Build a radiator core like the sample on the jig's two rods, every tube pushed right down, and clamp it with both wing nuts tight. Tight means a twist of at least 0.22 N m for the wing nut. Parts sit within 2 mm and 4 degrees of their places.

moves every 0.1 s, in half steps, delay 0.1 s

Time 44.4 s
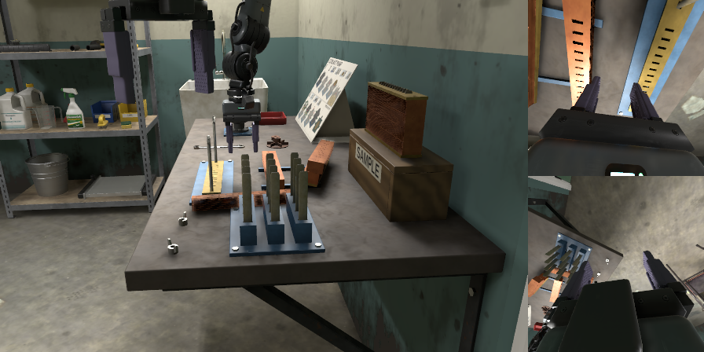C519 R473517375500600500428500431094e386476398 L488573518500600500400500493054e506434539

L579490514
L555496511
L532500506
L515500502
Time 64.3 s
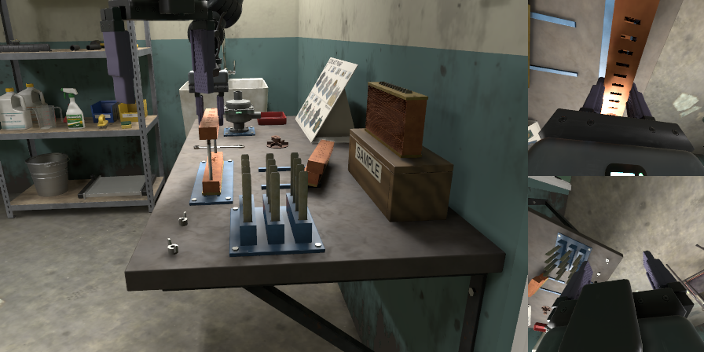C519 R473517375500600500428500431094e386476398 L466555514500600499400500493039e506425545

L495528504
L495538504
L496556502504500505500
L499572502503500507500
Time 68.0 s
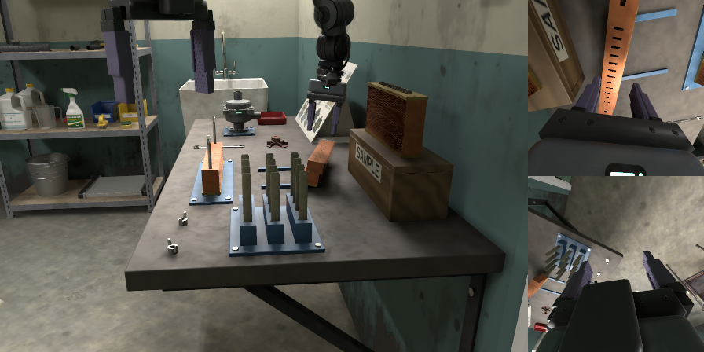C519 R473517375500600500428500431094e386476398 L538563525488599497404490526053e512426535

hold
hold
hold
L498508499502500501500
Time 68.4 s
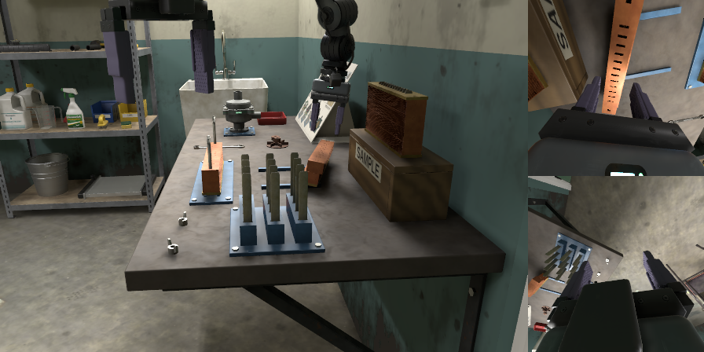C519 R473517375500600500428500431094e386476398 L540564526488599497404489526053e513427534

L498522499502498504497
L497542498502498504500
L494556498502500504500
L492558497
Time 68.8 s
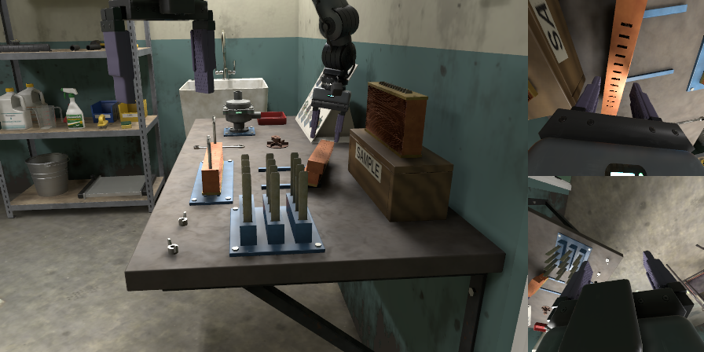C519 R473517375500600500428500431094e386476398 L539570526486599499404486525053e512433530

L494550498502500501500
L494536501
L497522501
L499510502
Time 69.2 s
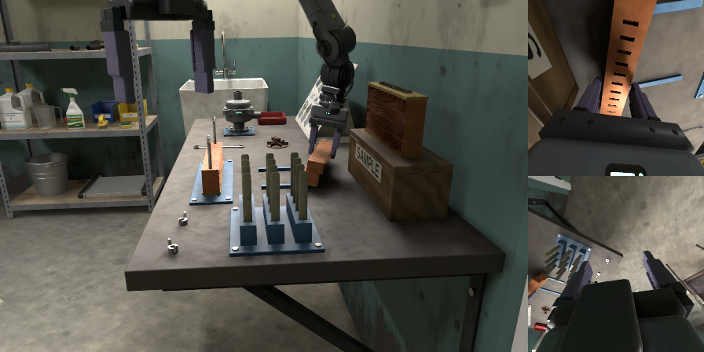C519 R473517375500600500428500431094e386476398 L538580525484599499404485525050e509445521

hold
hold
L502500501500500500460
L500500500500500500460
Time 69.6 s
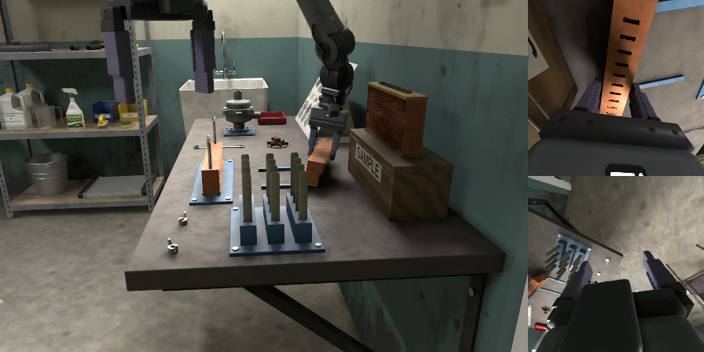C519 R473517375500600500428500431094e386476398 L538581525484599499404485525043e508446520

L498500499500500500460
hold
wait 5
L500488500
L498474499
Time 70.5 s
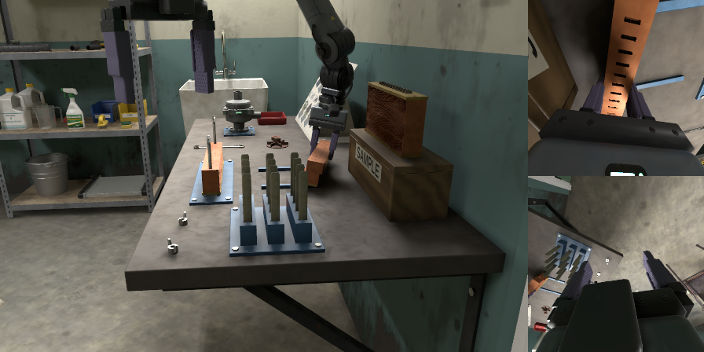C519 R473517375500600500428500431094e386476398 L538581525484599499404485525039e508446520

L484458499501496498500
L460446496499494497500
L433444490500492496500e509418565
L414446486500490496500
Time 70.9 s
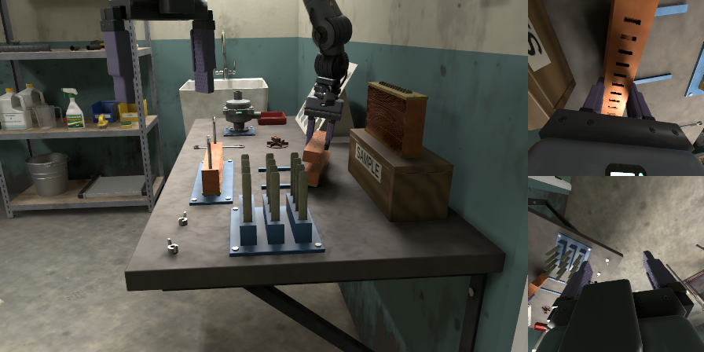C519 R473517375500600500428500431094e386476398 L533572525486599500404487523039e511434530

L406450481499488497500
L405452485502488497500
L404454484500488496500
L401458485500488496500
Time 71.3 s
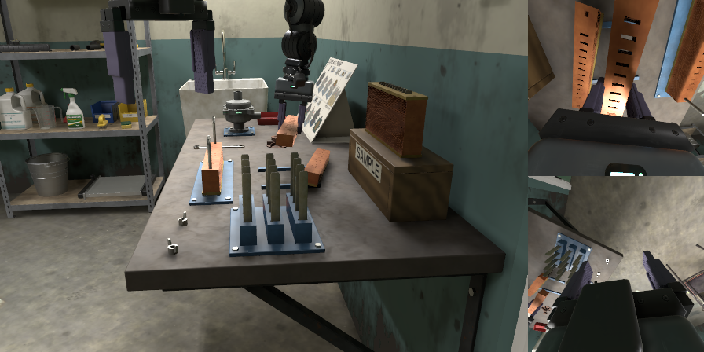C519 R473517375500600500428500431094e386476398 L514561521490600500401490514039e510419542

L401464485500488496500
L399472483500488496500
L396480484500488496500
L397484482500486493500
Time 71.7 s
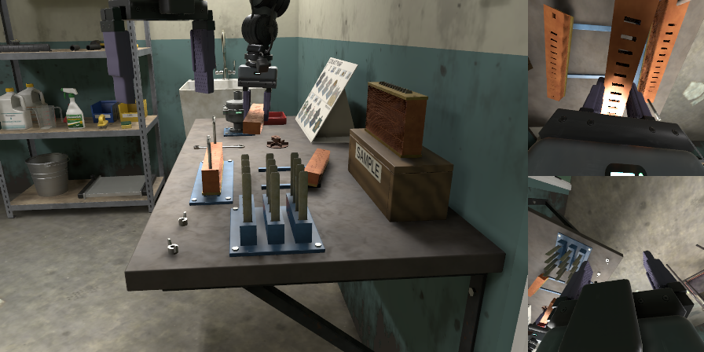C519 R473517375500600500428500431094e386476398 L491553518494600500400494504039e508413547

L405492485500486493500
L419498486500488496500
L442498491499492497500
L464498494
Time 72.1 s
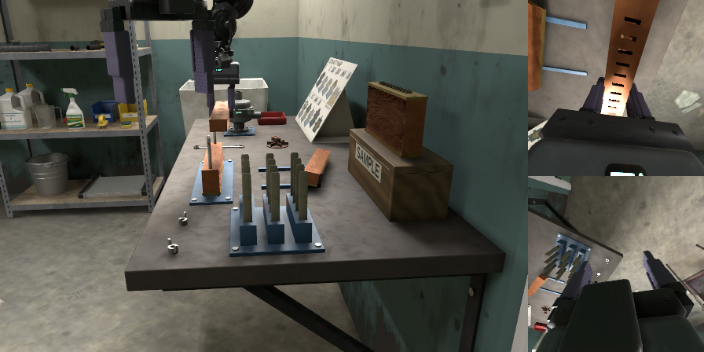C519 R473517375500600500428500431094e386476398 L472550515499600500400499495039e507419547

L484500499
hold
hold
L500506500
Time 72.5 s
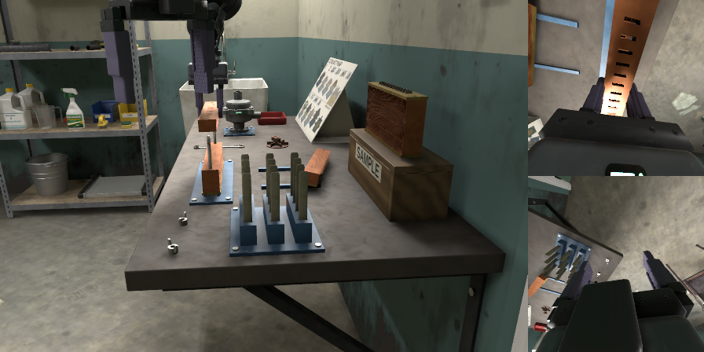C519 R473517375500600500428500431094e386476398 L465550514500600500400500493039e506421547

L500512500
L500514500
L500514500
L500512500
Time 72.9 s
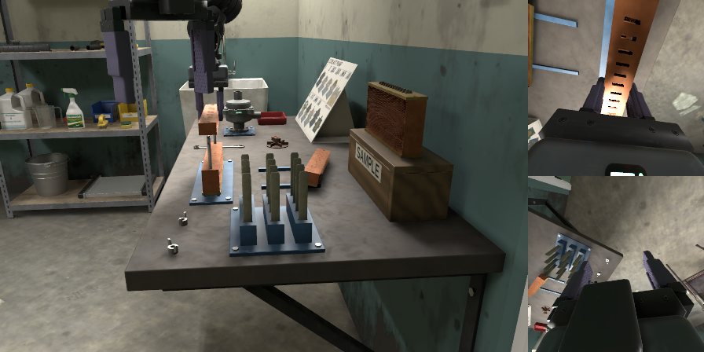C519 R473517375500600500428500431094e386476398 L466553514500600500400500493039e506423546

L500510500
hold
hold
hold
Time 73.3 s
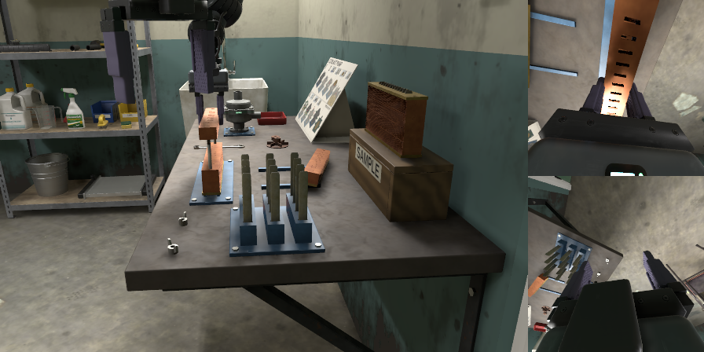C519 R473517375500600500428500431094e386476398 L465555514500600500400500493039e506425545

L496508502498500496500
L495520504496500495500
L495530504498500496500e499526487
L495540504500500500500
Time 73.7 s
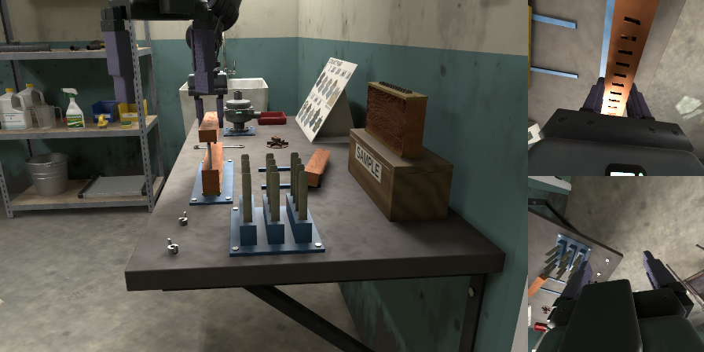C519 R473517375500600500428500431094e386476398 L466558514503600498400503493039e505427545

L496560502502500504500
L499574502504500505500
L499554502504500505500
L499526502503500502511
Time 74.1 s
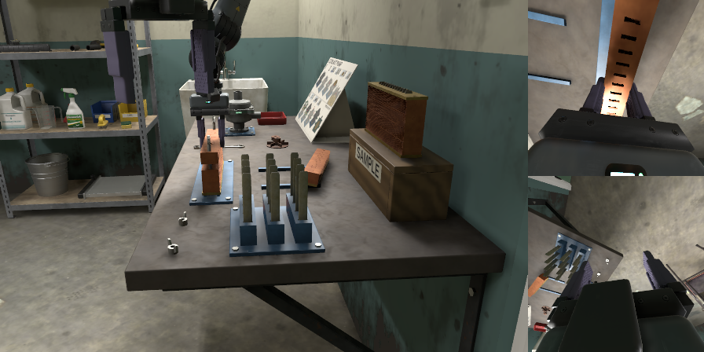C519 R473517375500600500428500431094e386476398 L466571514500600499400500493039e504436540

L500508500
hold
hold
L500500500
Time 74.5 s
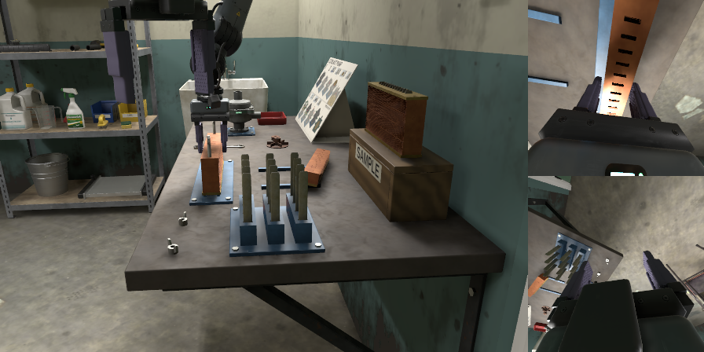C519 R473517375500600500428500431094e386476398 L465573514500600500400500493050e503439538

hold
hold
L500488500
L500472500
L506448502
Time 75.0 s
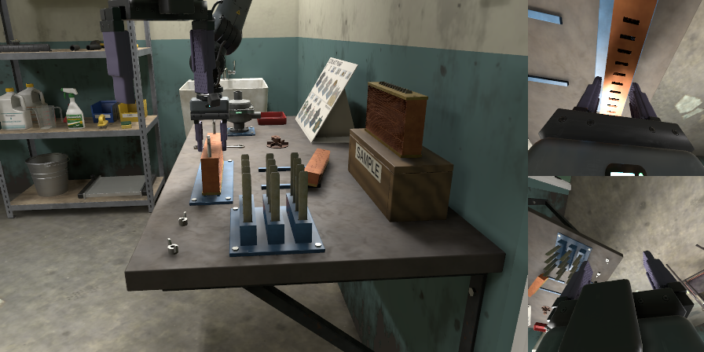C519 R473517375500600500428500431094e386476398 L465571514500600500400500493050e503438538

L518432502499502502500
L554450508499508502500
L589478513500512504500
L604496516498514506500
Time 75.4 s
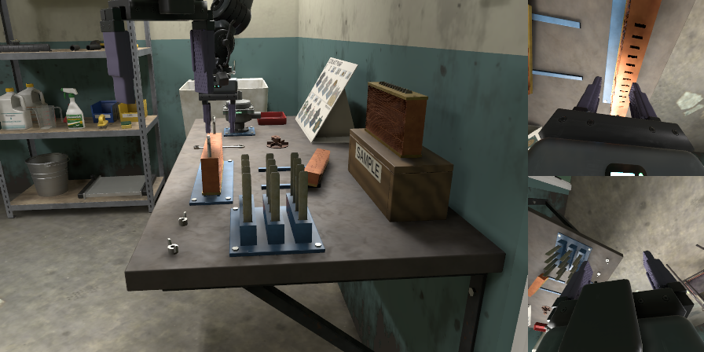C519 R473517375500600500428500431094e386476398 L474560515499600500400499497050e506426543

L606504515498514506503
L605508517498514506500
L605512517498514503500
L604518516498514503500
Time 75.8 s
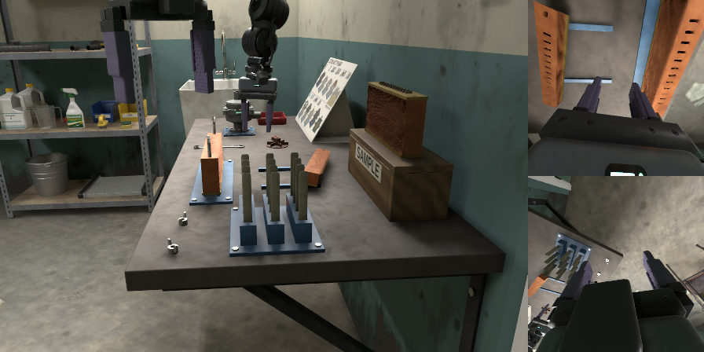C519 R473517375500600500428500431094e386476398 L494560519495600499400495507050e509420544

L602522515497512505500
L605524514497512505500
L601524517500514504500
L591522513498514503500
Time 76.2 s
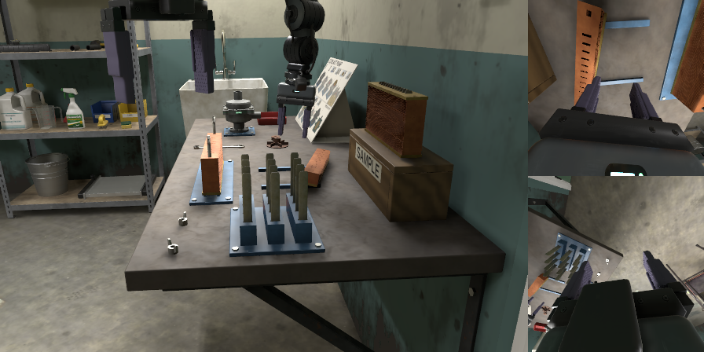C519 R473517375500600500428500431094e386476398 L521566523490600498402491518053e510423540

L581520511498512503500
L557514510499508502500
L535508505
L516504505
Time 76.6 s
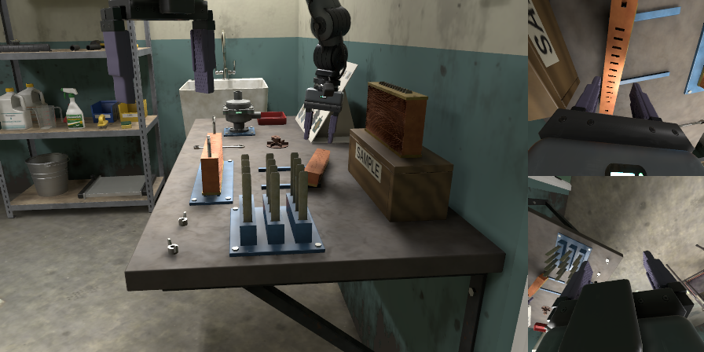C519 R473517375500600500428500431094e386476398 L536569525488599497404489526053e512431532

hold
L500500500
hold
L500502500
L498510499502500501500
L497522498502500504497
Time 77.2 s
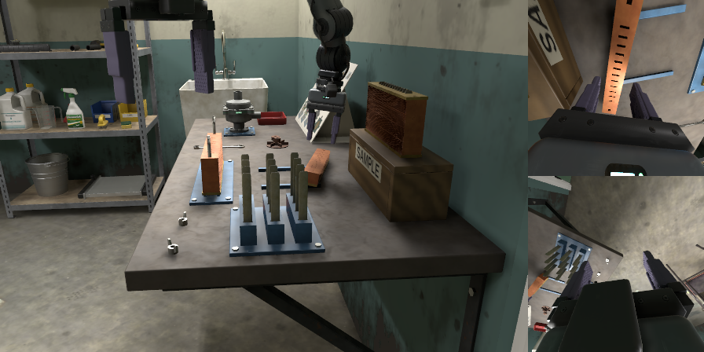C519 R473517375500600500428500431094e386476398 L537570525488599497404489526053e512432531

L496542500502500504500
L494558501502498504500
L491560499
L492552497502500501500
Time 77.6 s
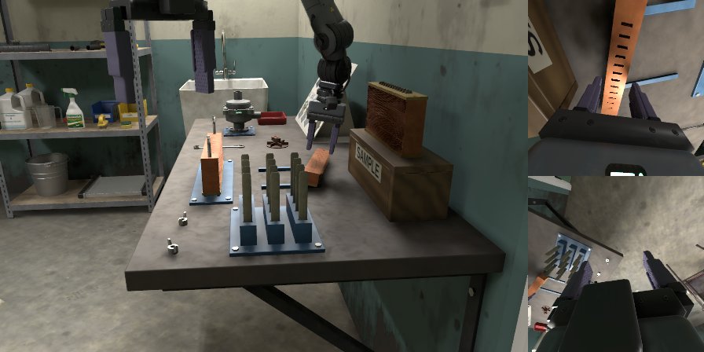C519 R473517375500600500428500431094e386476398 L536579525485599499404486525050e509442524

L497536501
L497522501
L499510502
hold
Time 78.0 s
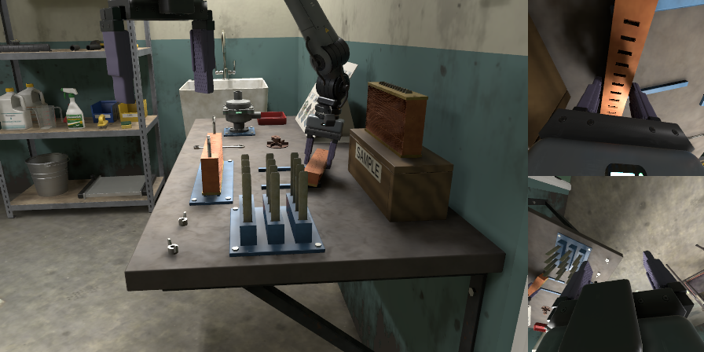C519 R473517375500600500428500431094e386476398 L535587525484599499404485525050e504453516

hold
L500500500500500500460
L500500500500500500460
L500500500500500500460
hold
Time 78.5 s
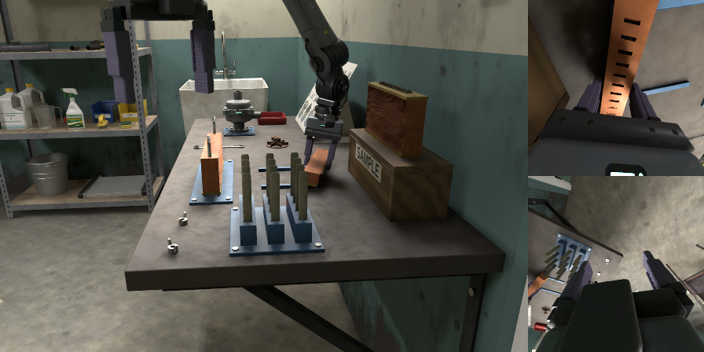C519 R473517375500600500428500431094e386476398 L535588525484599499404485525050e504454515

L500500500500500500460
L500500500500500500490
L500500500500500500490
L500500500500500500490
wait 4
L500488500
L497474501
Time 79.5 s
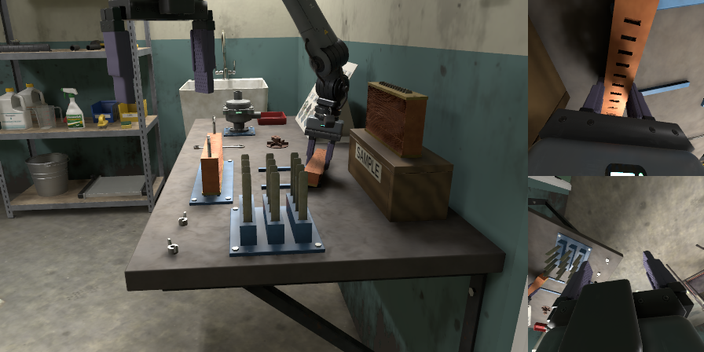C519 R473517375500600500428500431094e386476398 L535587525484599499404485525039e504454515

L486456500501498498500
L465442495501494498500
L443436490499492497500
L421436486500490496500e513414565
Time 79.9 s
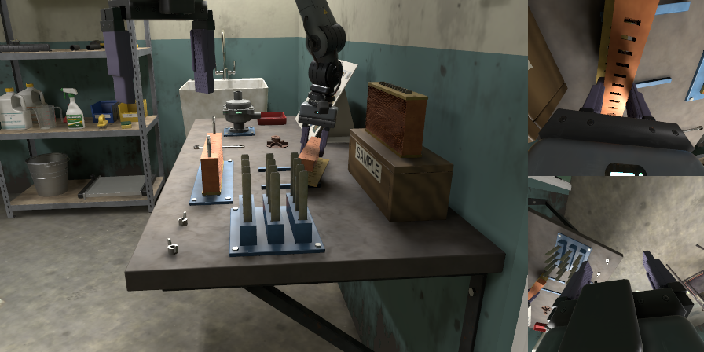C519 R473517375500600500428500431094e386476398 L530577524487599500403487522039e509440527

L410438485500490496500
L411438484499488497500
L410440485499488497500
L409446483500488496500
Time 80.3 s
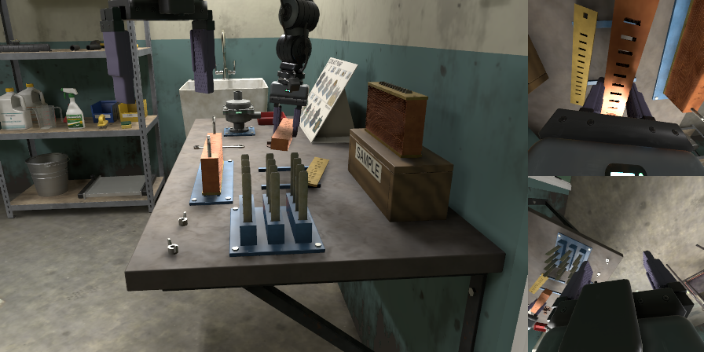C519 R473517375500600500428500431094e386476398 L511563521491600500401491513039e510422540

L405454482500488496500
L402460483500488496500
L399470483502488494500
L396480484502486494500
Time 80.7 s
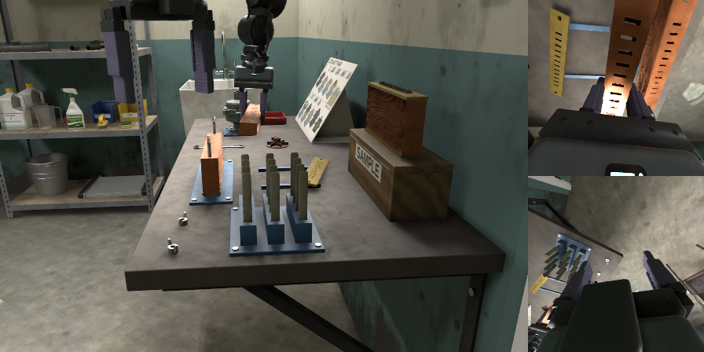C519 R473517375500600500428500431094e386476398 L492553518494600500400494505039e508414547

L404488484499486494500
L414494486499488494500
L437498491500492496500
L461500494
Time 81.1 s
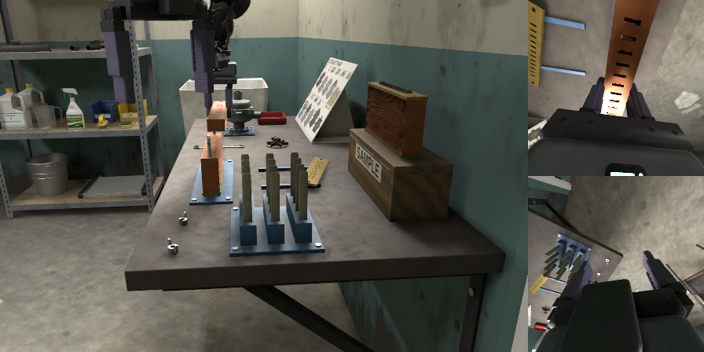C519 R473517375500600500428500431094e386476398 L469550514499600500400499494039e507418547

L485500498
hold
L500498500
hold
L500500500
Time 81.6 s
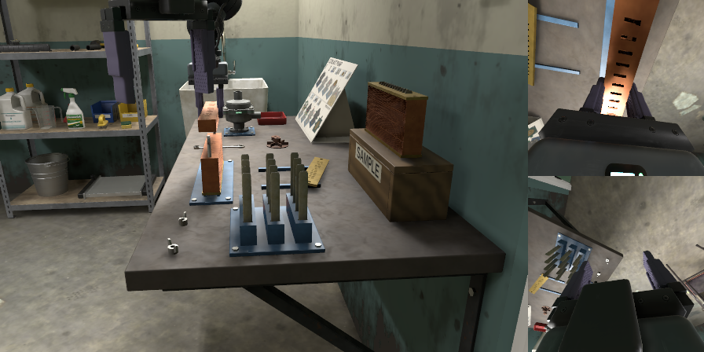C519 R473517375500600500428500431094e386476398 L466550514500600500400500493039e506421546

L500506500
L500512500
L500514500
L501514498
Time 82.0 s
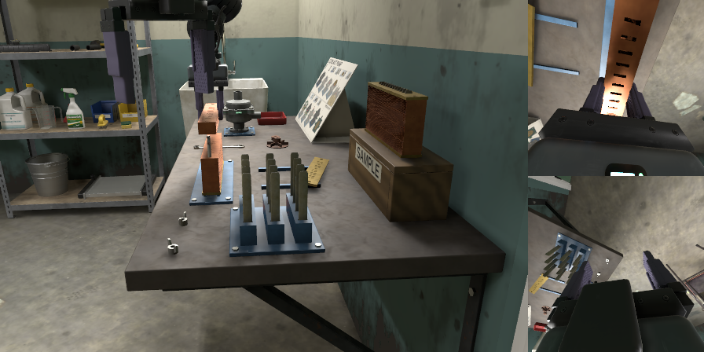C519 R473517375500600500428500431094e386476398 L466552514500600500400500493039e506422546

L499512497
L500510500
hold
hold
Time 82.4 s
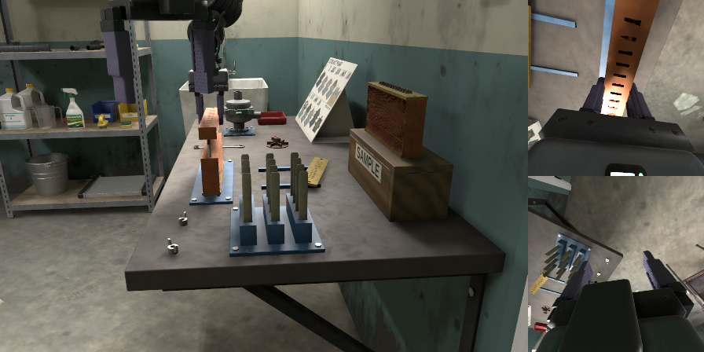C519 R473517375500600500428500431094e386476398 L466555514500600500400500493039e506425545

hold
L496510502497500498500
L495520504494500494500
L495528504
L495534504
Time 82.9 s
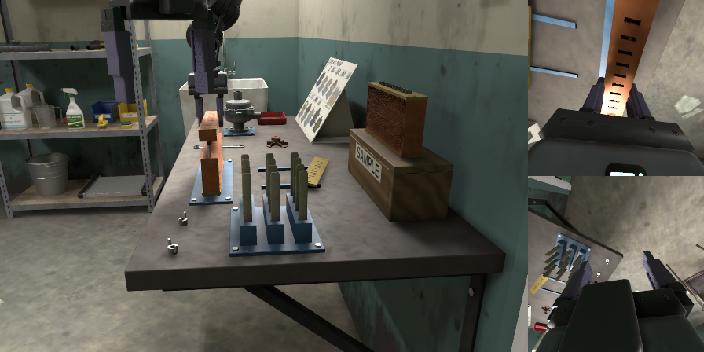C519 R473517375500600500428500431094e386476398 L466557514503600498400502493039e505427545

L496534502504500505500
L499528502506500506500
L500520500
L500514500502500501511
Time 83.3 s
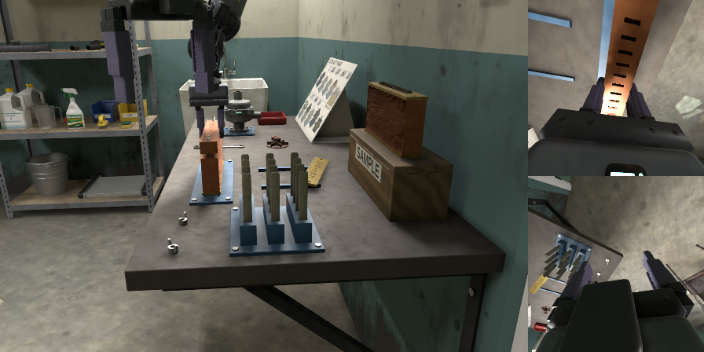C519 R473517375500600500428500431094e386476398 L466564514501600500400501493039e504432542

hold
hold
hold
hold
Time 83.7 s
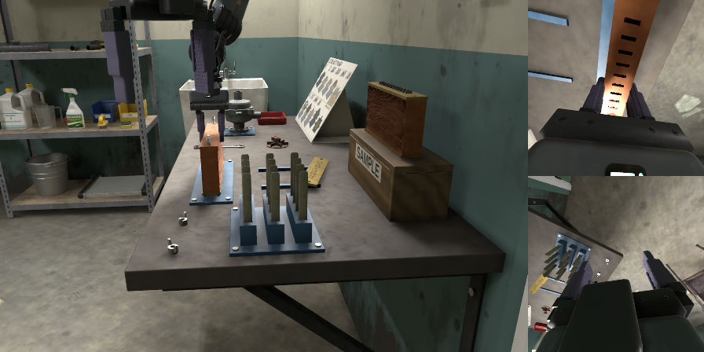C519 R473517375500600500428500431094e386476398 L466566514500600500400500493039e504434541

hold
hold
L500500500
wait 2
L500488500
L502472501
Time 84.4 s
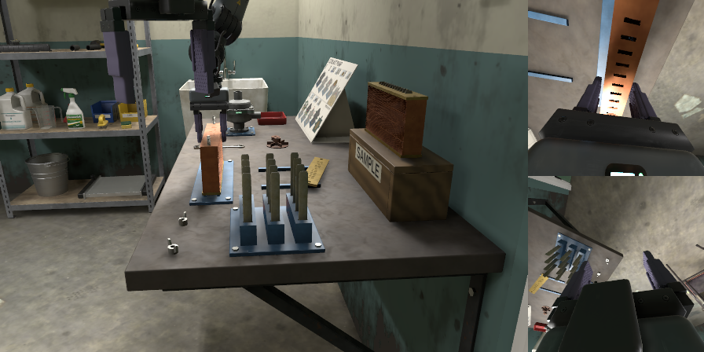C519 R473517375500600500428500431094e386476398 L465565514500600500400500493050e504434541

L506450502
L518438502500502500500
L552468507500508500500
L584510513500512500503
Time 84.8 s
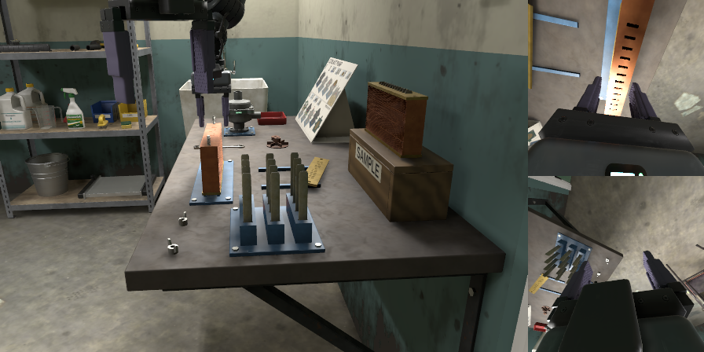C519 R473517375500600500428500431094e386476398 L469555514500600500400500494050e506425545

L599530515500514500500
L601534517499514502504
L602534515500514500500
L599536515500514500505
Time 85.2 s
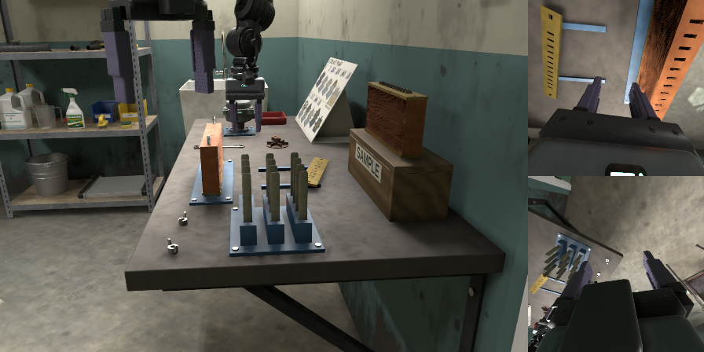C519 R473517375500600500428500431094e386476398 L491561518500600500400500505052e508421545

L599536515500514500500e511516476
L599534515500514500500
L600534514500512500500
L598534517500512500500
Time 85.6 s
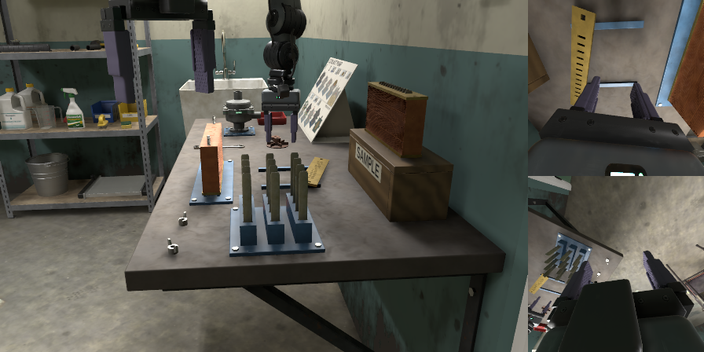C519 R473517375500600500428500431094e386475398 L510568521500600500401500515055e509425540

L590532515501514498503
L578526512501514498500
L554520508
L533512507
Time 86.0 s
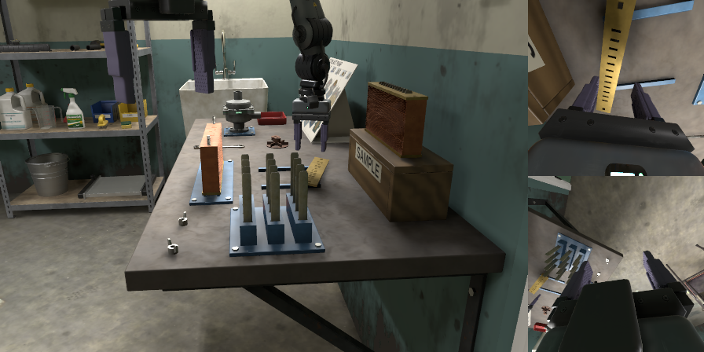C519 R473517375500600500428500431094e386475398 L532576524500600500403500525058e510433533

L515504502
L504500500
hold
hold
L500508500500500504500
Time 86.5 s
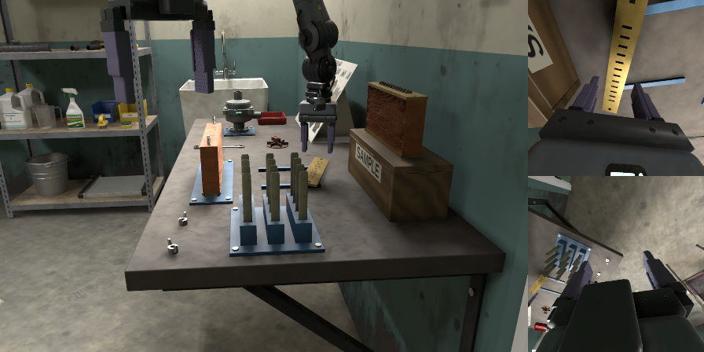C519 R473517375500600500428500431094e386475398 L535577525500600500403500525058e510436530

L500516500499500509497
L500528500499500513500
L501538503500500519500
L499542502499500516500
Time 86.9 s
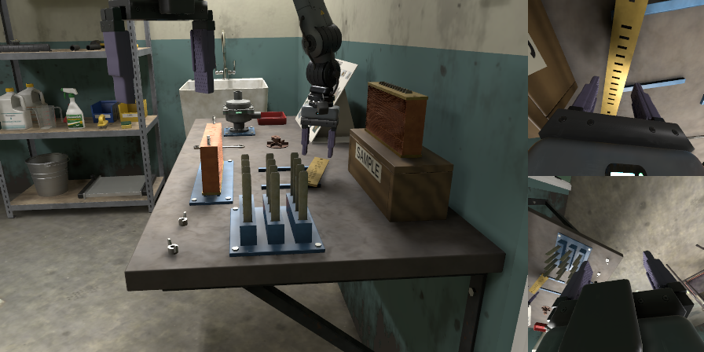C519 R473517375500600500428500431094e386475398 L535581525494600499403494525058e509441526

L497542501501500510500
L496534502
L498522499500500500500
L501510503
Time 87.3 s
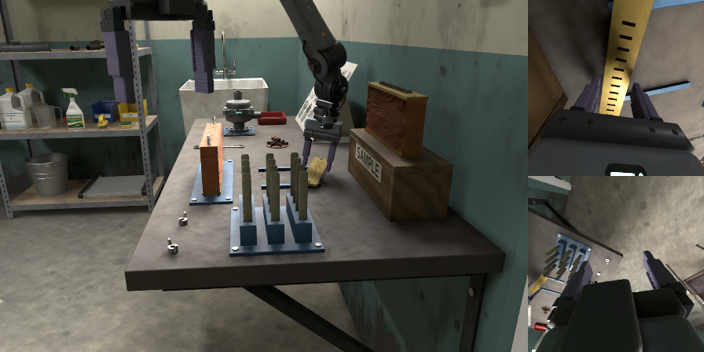C519 R473517375500600500428500431094e386475398 L534589525484599499404485525055e502456514

hold
hold
L500500500500500500460
L500500500500500500460
L500500500500500500460
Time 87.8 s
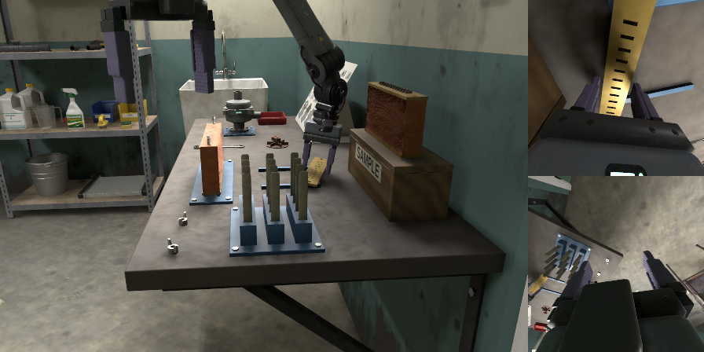C519 R473517375500600500428500431094e386475398 L534591525485599499404486525055e500458512

L500500500500500500460
L500500500500500500490
L500500500500500500490
L500500500500500500490
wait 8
L500488500
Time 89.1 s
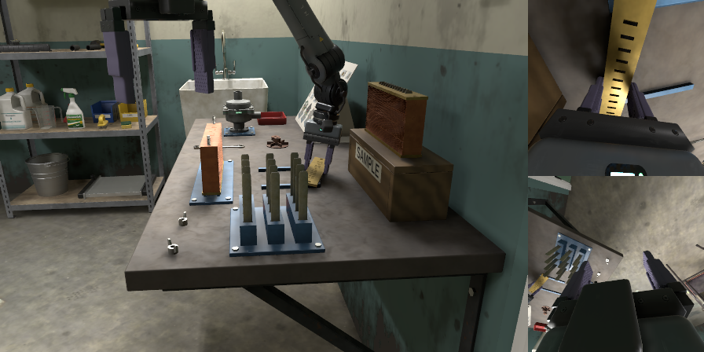C519 R473517375500600500428500431094e386475398 L534591525485599499404485525043e500458512

L497474501
L490458501501498498500
L474448496
L456442491499494497500
